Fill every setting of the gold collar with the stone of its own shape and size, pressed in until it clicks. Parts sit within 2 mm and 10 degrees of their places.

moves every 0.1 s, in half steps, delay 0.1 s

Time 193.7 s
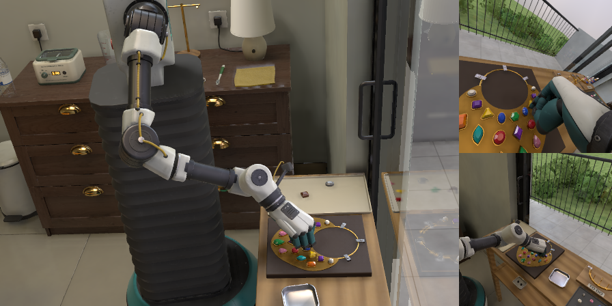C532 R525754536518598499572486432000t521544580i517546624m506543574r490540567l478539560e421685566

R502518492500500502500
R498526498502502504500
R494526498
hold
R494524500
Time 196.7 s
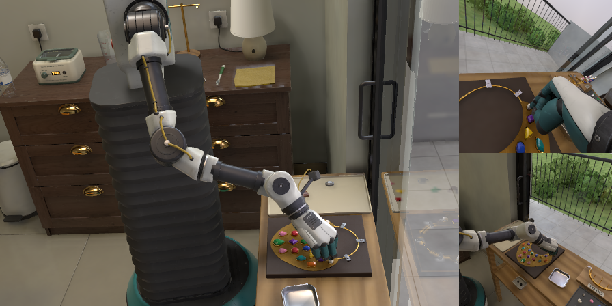C532 R537756527517599497564487424000t521544580i517548624m506543574r490540567l478539560e439693575

R492530500
R492528502502502504500
Ri500503501
R492528504
R492524504
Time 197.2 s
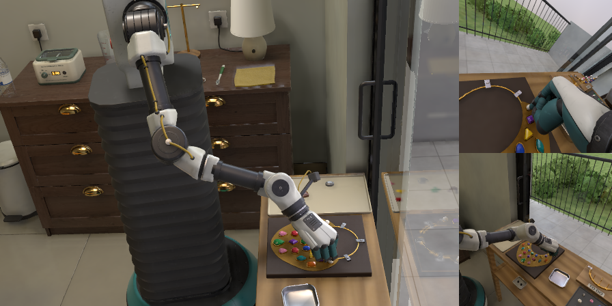C532 R537756526518598497564486424000t521544580i518545623m506543574r490540567l478539560e440693576

R496502504500502502500i499503501
R496480502i499503501
R478476498498500500500i499504501
R454480498
R432494500i500502501
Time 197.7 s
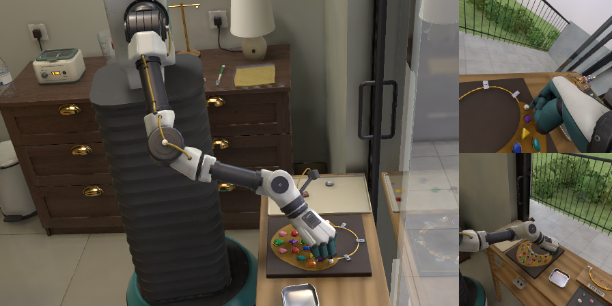C532 R535754526517598497563486424000t521544580i517547624m506543574r490540567l478539560e437692573

R434498500
R456506500i500501500
R478518498502500502500
R494526498
R498526498502500502500
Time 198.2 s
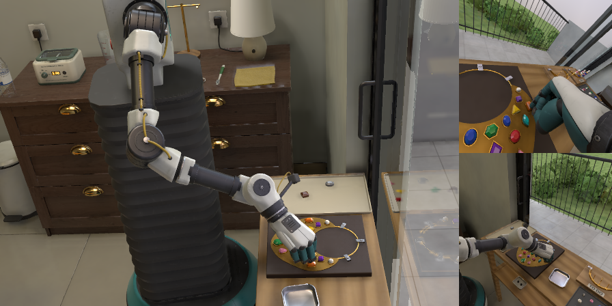C532 R524756525517598497564486424000t521544580i518547624m506543574r490540567l478539560e426686567

R494526500502502504500i499504502
hold
Ri499504502
hold
hold
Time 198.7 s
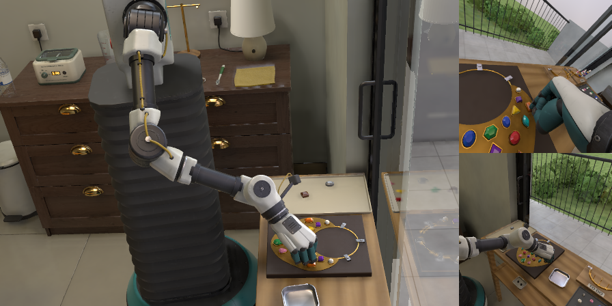C532 R524756525517598497564487424000t521544580i518544623m506543574r490540567l478539560e427687568

R498500502500502502500
R496480506500502500500
R480478526498500500500i499505502
R462484548i500502501
R460504546i500501500
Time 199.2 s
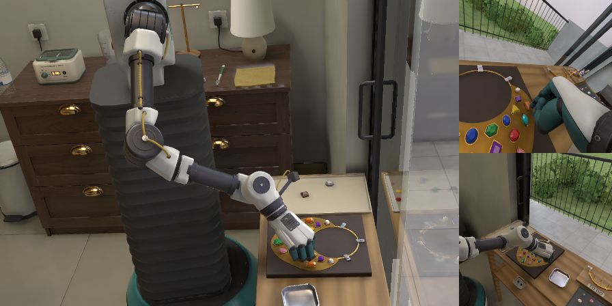C532 R522754527517598497563487424000t521544580i517549625m506543574r490540567l478539560e424684565

R478514522i500499500
R494522504502500502500
R498524496
R498524496
R496522498
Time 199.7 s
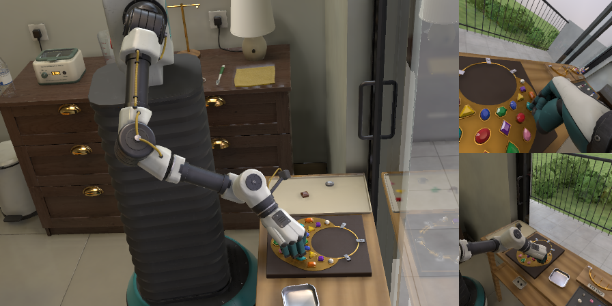C532 R518756531517598497564486424000t521544580i518545623m506543574r490540567l478539560e420683566

hold
hold
R498486500
R498452502500502502500i499505502
R492422514496510502500i499505501
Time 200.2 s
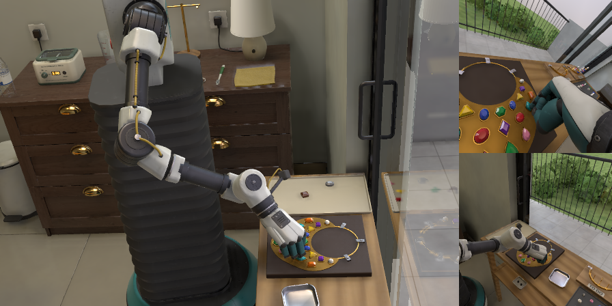C532 R518753530517599497563487424000t521544580i517548625m506543574r490540567l478539560e419679563

R476416534496520502500i500501500
R466430546496528504500i500499500
R464446546496530506500i500502501
R466460544496530506500i500501501e552406470
R466464544496530506500e538440482
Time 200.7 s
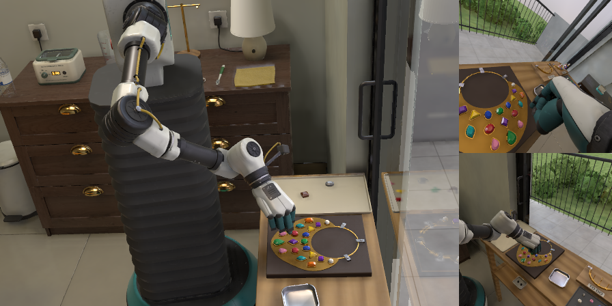C532 R512739538514599491549485414000t521544580i517548625m506543574r490540567l478539560e422658551

R460464548494534508500e502504500
R454458552494538508500e462570520
R454462550496538508500i500499500e446616542
R462468544496532506500e452622552
R474480532498522504500i499500500e474594546
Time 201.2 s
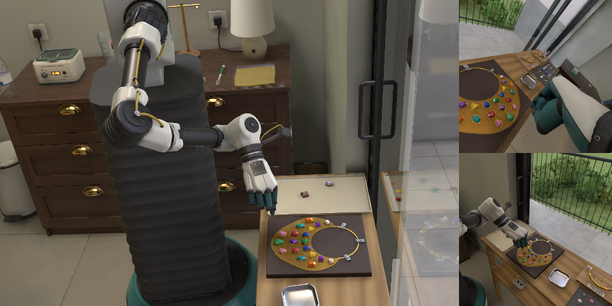C532 R501730550505599484521483404000t521544580i517547624m506543574r490540567l478539560e419667555

R488492518498510504500
Ri500501500
hold
hold
Ri500502501
Ri500502501
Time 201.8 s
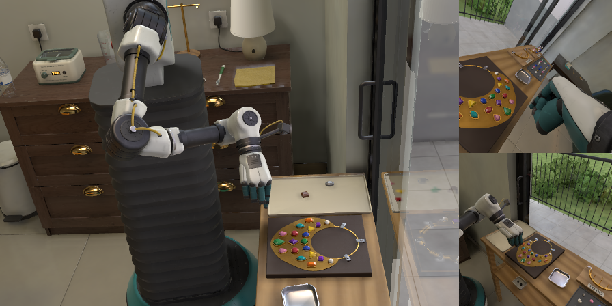C532 R499729551502599483517483403000t521544580i518546624m506543574r490540567l478539560e417674559

hold
R502498506
hold
hold
hold
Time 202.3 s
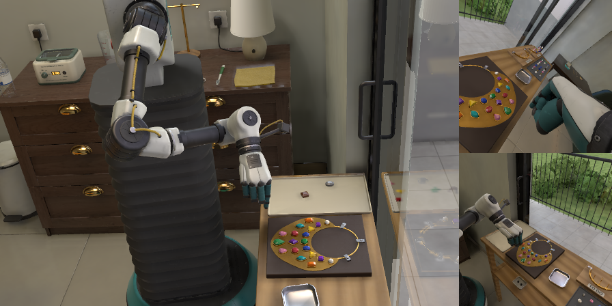C532 R499729552503599483517483403000t521544580i518548625m506543574r490540567l478539560e417675560

Rt500500502i499502501m500500501
Rt500500513i498515504m499501510r500499503
Rt497485535i500530504m498508529r500499521l501497512
Rt495458542i503549501m498535546r498523548l499508536
Rt495447528i503545497m498554539r497558550l495539547
Rt498462509i504530495m500549520r498560532l493562531
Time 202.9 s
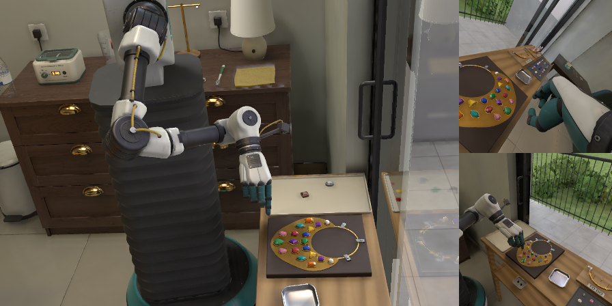C532 R499729552503599483517483403039t517520622i518585629m504562615r489548604l477539586e417675560

Rt499480498i502512497m501526504r500540508l496556506
Rt500492498m500514499r500519498
Rm500508500r500510498l500511495
hold
Rm500502500
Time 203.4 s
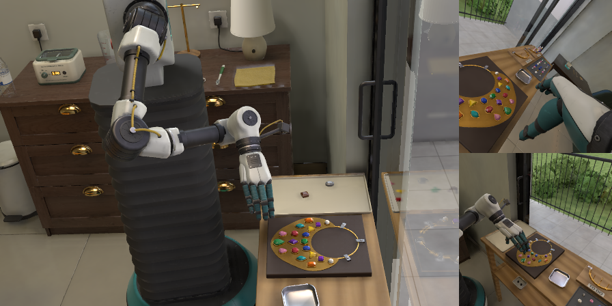C532 R499729552503599483517483403096t515488623i521604625m504606626r487607622l472603603e417675560

hold
hold
hold
hold
hold
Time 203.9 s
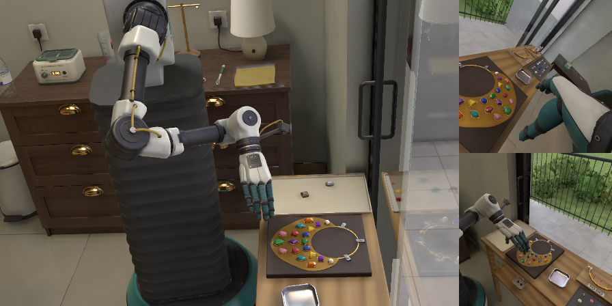C532 R499729552503599483517483403096t515488623i521604625m504606625r487607622l472604602e417675560

hold
hold
hold
hold
hold
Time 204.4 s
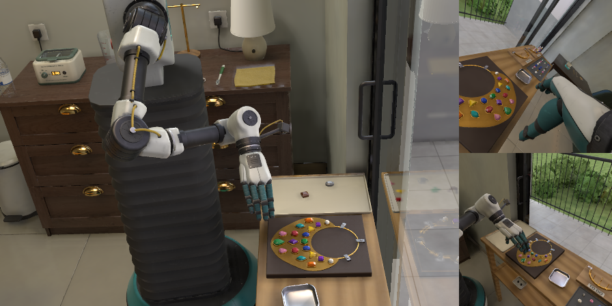C532 R499729552503599483517483403096t515488623i521604625m504606625r487607622l472604602e417675560

done
